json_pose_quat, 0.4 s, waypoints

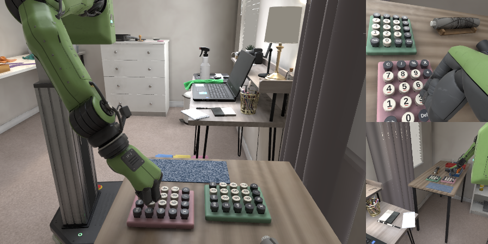R 298 -648 58, 9 27 -96, 78 -62 -11, 0, tips 21 44 81, 17 48 125, 6 43 75, -10 40 67. Base. Camera 336 -1141 434, 7 93 -37, 100 -7 1
{"arm": {"position": [0.298, -0.648, 0.058], "rotation": [0.106, -0.895, -0.422, -0.100], "gripper": 0.000, "thumb": [0.021, 0.044, 0.081], "index": [0.017, 0.048, 0.125], "middle": [0.006, 0.043, 0.075], "ring": [-0.010, 0.040, 0.067]}, "base": [0.000, 0.000, 0.000]}

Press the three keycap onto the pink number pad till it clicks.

{"arm": {"position": [0.297, -0.648, 0.059], "rotation": [0.075, -0.852, -0.508, -0.098], "thumb": [0.022, 0.045, 0.081]}}
